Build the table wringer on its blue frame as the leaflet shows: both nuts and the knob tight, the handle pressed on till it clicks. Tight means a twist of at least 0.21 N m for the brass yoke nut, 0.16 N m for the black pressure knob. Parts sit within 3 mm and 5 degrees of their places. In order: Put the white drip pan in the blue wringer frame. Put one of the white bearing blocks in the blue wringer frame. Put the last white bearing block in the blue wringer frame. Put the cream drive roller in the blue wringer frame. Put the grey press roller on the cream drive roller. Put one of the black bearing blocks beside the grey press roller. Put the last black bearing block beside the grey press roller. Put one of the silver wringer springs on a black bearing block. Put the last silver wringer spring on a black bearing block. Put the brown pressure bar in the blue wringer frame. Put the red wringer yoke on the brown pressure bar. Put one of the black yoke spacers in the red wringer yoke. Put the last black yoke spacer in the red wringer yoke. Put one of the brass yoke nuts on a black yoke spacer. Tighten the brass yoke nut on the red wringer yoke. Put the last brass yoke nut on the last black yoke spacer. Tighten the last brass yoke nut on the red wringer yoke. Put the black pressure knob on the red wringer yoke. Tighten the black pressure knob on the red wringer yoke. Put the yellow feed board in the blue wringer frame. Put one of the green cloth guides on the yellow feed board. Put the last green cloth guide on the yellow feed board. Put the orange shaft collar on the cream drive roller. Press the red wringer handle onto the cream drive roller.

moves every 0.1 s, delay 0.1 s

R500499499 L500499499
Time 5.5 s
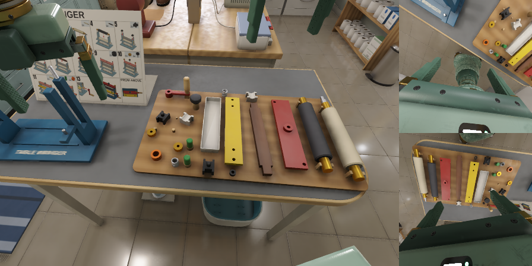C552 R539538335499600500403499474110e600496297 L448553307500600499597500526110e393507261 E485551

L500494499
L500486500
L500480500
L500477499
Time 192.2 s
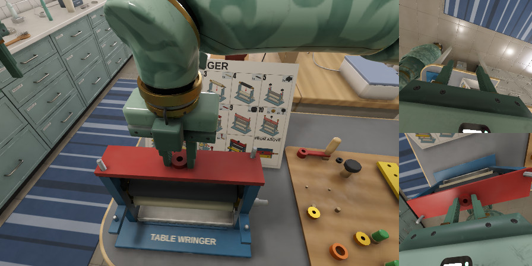C546 R494566296499600503599501489028e567514291 L400555340500600500507500600054e379516272 E507545

R500498499500500500500
hold
hold
hold
R500500500500500500514
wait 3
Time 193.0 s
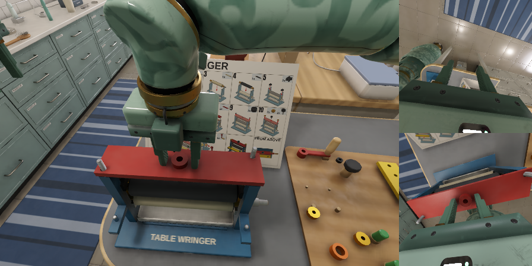C546 R494566296499600503599501489042e567514291 L400555340500600500507500600054e379516272 E507545

R500494499
R500480499
R505470501500498500500
R517468505500496500500
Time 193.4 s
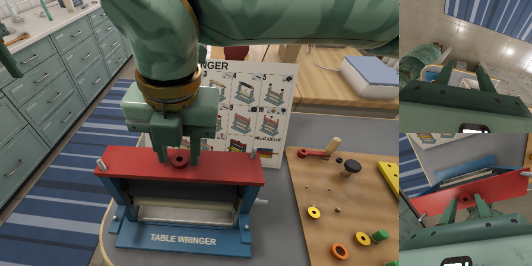C546 R494561296499600503599501490042e568509290 L400555340500600500507500600054e379516272 E507545

R529474510500496500500
R540491513500496500500
R546506515500495500500
R547513516499495499500
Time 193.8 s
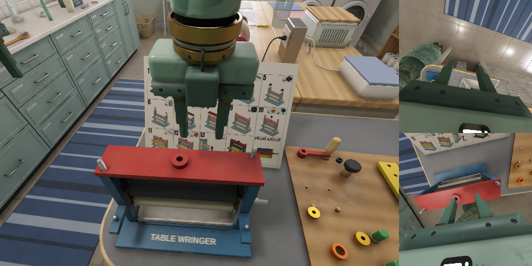C546 R509553301499600503600502496042e583507286 L400555340500600500507500600054e379516272 E507545

R547514516499495499500
R547514515500495499500
R547514515500495499500
R547514515500495499500
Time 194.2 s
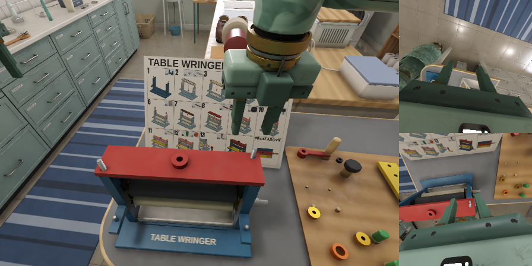C546 R530559309499600502600501504042e600511280 L400555340500600500507500600054e379516272 E507545

R547514516500495499500
R547514516500495500500
R546514516500495500500
R546514516500496499500
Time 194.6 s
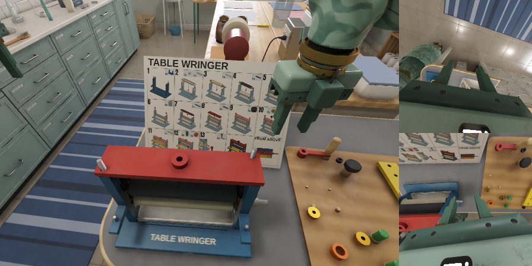C546 R551566316498600502599502512042e612516273 L400555340500600500507500600054e379516272 E507545

R547514516500496499500
R547514515500495499500
R547514515500495499500
R546513516500495499500
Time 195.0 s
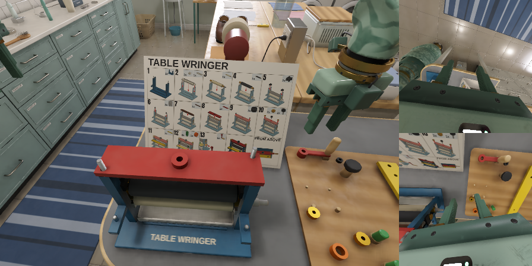C546 R571572323499600501598501519042e620520267 L400555340500600500507500600054e379516272 E507545

R546514516500495499500
R546516516500495499500
R544519515500496499500
R541524514500496500500
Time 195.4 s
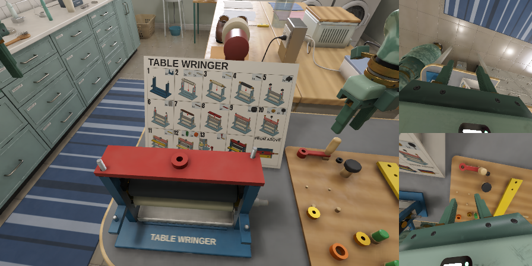C546 R592580331499600501596501527042e623524264 L400555340500600500507500600054e379516272 E507545

R537531512500495500500
R531537510500495499500
R523541508501495499500
R515543506501495499500
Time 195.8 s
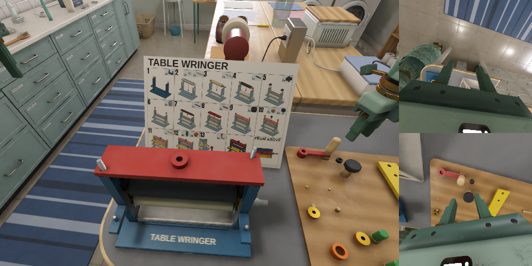C546 R608594336499600500594501534042e623532266 L400555340500600500507500600054e379516272 E507545

R508540503500496499500
R503532502501497500500
R500521501501498500500
R499509500
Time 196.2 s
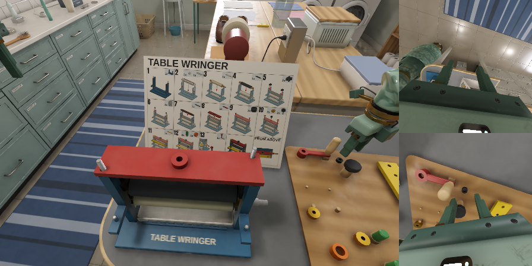C546 R611611337500600500592500539042e622539268 L400555340500600500507500600054e379516272 E507545

hold
hold
hold
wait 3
R499507501500500500497
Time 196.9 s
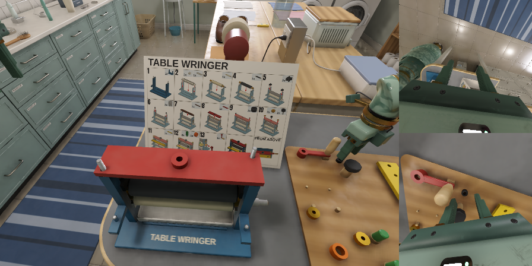C546 R611612337500600500592500540042e622539268 L400555340500600500507500600054e379516272 E507545

R498515501
R498516501
R499513500
R500510499
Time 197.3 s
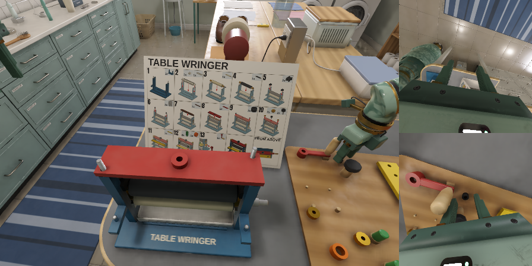C546 R610618338500600500592500540039e621543269 L400555340500600500507500600054e379516272 E507545

R500507500
R500504500
hold
hold
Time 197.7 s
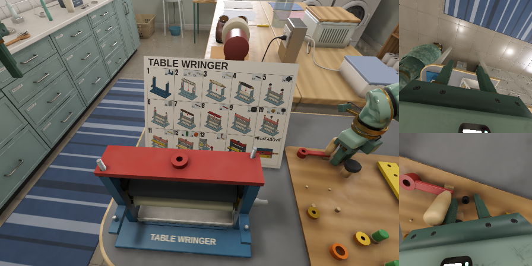C546 R611621338500600500592500540039e621544270 L400555340500600500507500600054e379516272 E507545

R500499499500500500461
hold
R500500500
hold
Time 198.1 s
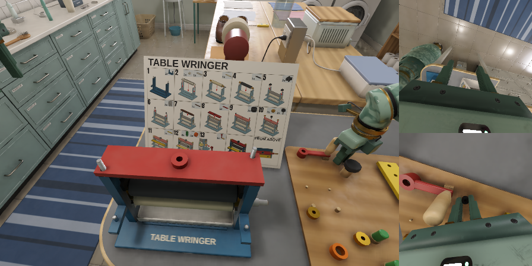C546 R611621338500600500592500540016e621544270 L400555340500600500507500600054e379516272 E507545

hold
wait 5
R502486500
R506471500
R520466498500499500500
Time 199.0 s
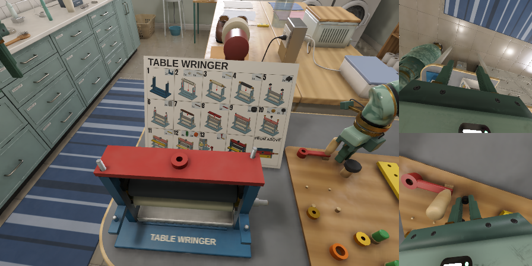C546 R612614338500600500592500540016e622541269 L400555339500600500507500600054e379516272 E507545

R534468497
R539467497500498500500
R535463498500497500500
R522456498499498500500
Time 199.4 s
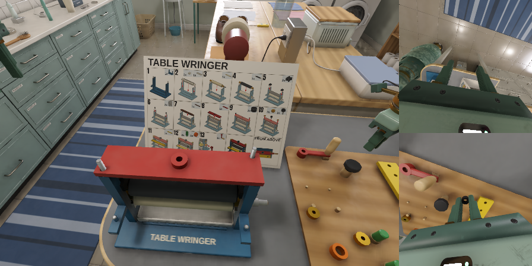C546 R627599337499600501590500543016e624534265 L400555340500600500507500600054e379516272 E507545

R510449499499498499500
R503446500500497499500
R497448500
R480458502499498500500
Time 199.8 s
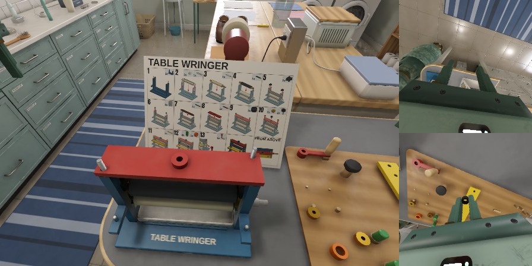C546 R629576337500600501589500546016e623523264 L400555340500600500507500600054e379516272 E507545

R462471504499497500500
R451482505500497500500
R447489504500498500500
R446492504500498501500
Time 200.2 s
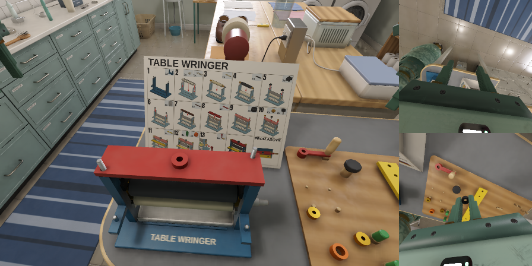C546 R609567339501600500587499549016e619518267 L400555340500600500507500600054e379516272 E507545

R447493505500498501500
R447493505500498501500
R446493504500497500500
R446493503500497500500
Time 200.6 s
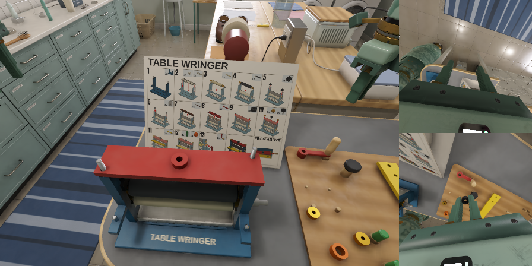C546 R586564341501600500585500552016e611515274 L400555340500600500507500600054e379516272 E507545

R446492502500498501500
R446492499500498501500
R447493496501497500500
R448492493501497500500
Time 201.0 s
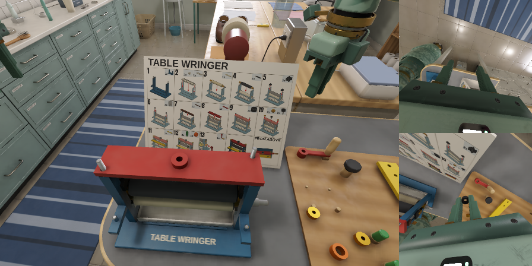C546 R562561341501600500583499556016e601513280 L400555340500600500507500600054e379516272 E507545

R448492490500498501500
R448492487500498501500
R449492484500497501500
R450492482500497501500
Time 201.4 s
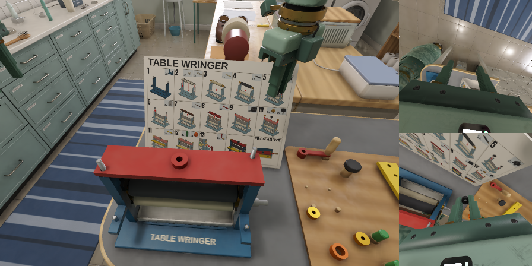C546 R538558335500600500581500559016e590510285 L400555340500600500507500600054e379516272 E507545

R451492479500498500500
R451492477500498500500
R452493475500497501500
R454492473500497501500
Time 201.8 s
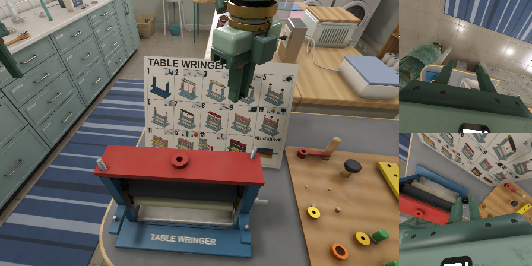C546 R516555325500600500579500562016e578508288 L400555340500600500507500600054e379516272 E507545

R455492472
R456493470500498500500
R457493469500497500500
R462493472
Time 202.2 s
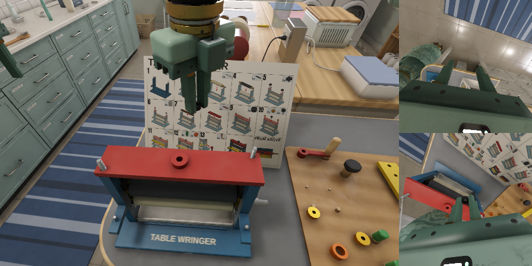C546 R496551312501600500576499565016e564505288 L400555340500600500507500600054e379516272 E507545

R469494476500498501500
R483497486
R495499495
hold
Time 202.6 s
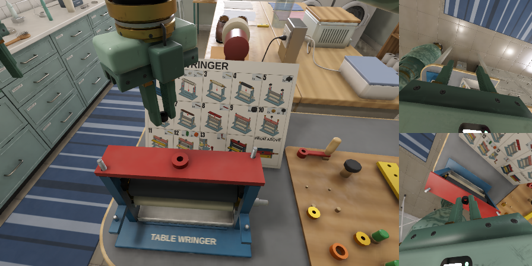C546 R488550306500600500575500566016e558504287 L400555340500600500507500600054e379516272 E507545

hold
hold
B498503497
B495510492
B492516487
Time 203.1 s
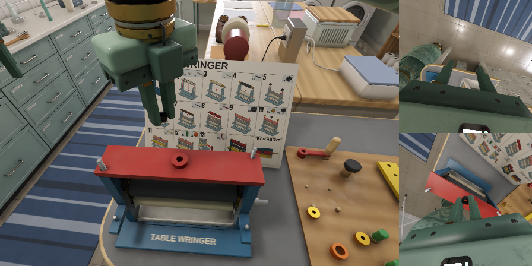C546 R488550306500600500575500566016e557504287 L400555339500600500507500600054e378516272 E507545

B489522483
B487527478
B485532474
B483535472
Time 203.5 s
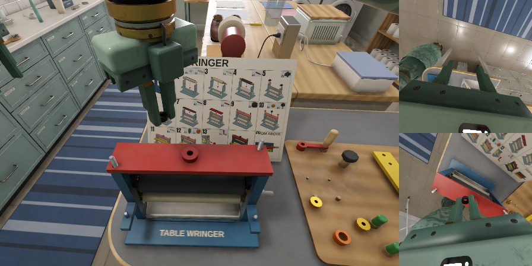C546 R488550306500600500575500566016e556504286 L400555340500600500507500600054e378516272 E507545

B482537470
B482538469
B482538469
B482537471
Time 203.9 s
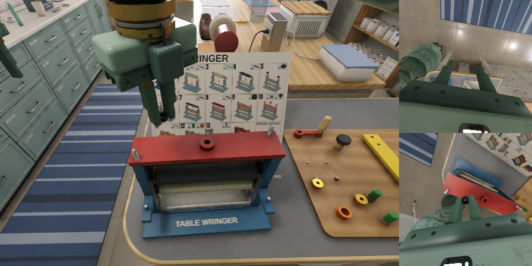C546 R488550306500600500575500566016e556504286 L400555340500600500507500600054e378516273 E507545

B483534473
B485530476
B488525480
B491519485
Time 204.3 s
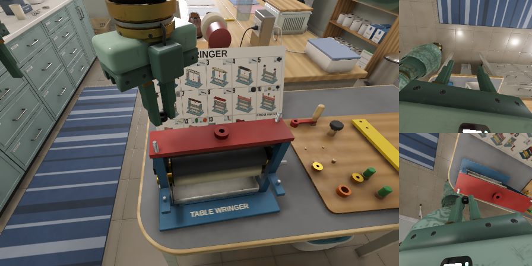C546 R488550306500600500575500566016e557504287 L400555340500600500507500600054e379516273 E507545

B494513490
B497506495
hold
hold
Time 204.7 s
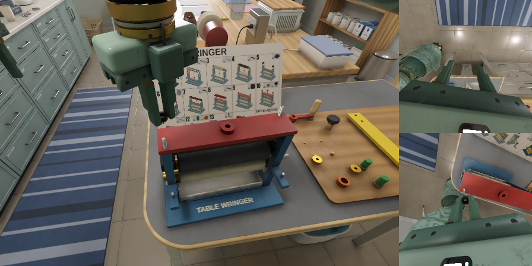C546 R488550306500600500575500566016e558504287 L400555340500600500507500600054e380516272 E507545

hold
hold
R499508498
R498517497
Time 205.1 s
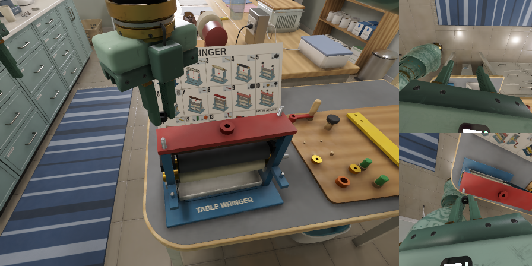C546 R488551306500600500575500566016e558505288 L400555340500600500507500600054e379516272 E507545

R498518497
R498515498
R499508498
hold
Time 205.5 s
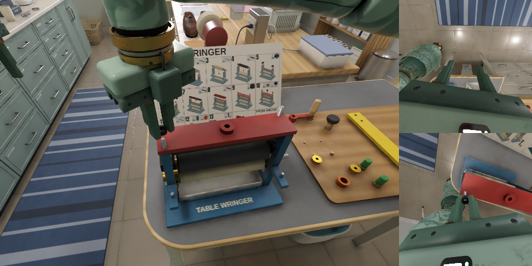C546 R487558305500600500575500566016e558509289 L400555340500600500507500600054e379516272 E507545

hold
R501500500
hold
hold
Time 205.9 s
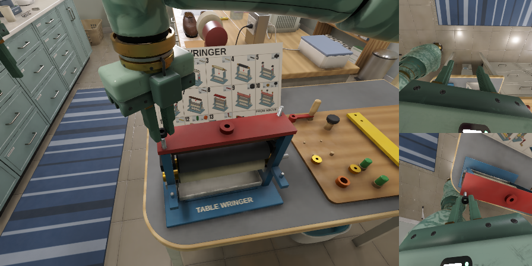C546 R487558305500600500575500566016e558509289 L400555340500600500507500600054e379516272 E507545

hold
R500500499
R500502499
R500504499
R500504499
R500504499
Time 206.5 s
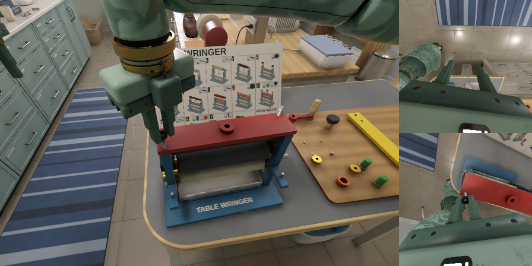C546 R487560305500600500575500566016e558510290 L400555340500600500507500600054e379516272 E507545

R500504500
R500505500
R500505499
R501505499
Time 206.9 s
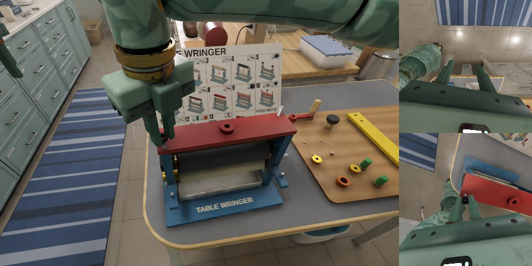C546 R487562305500600501575500566016e558511290 L400555340500600500507500600054e379516272 E507545

R501504499500499500500
R501504499
R500504499500500500500
R500505499
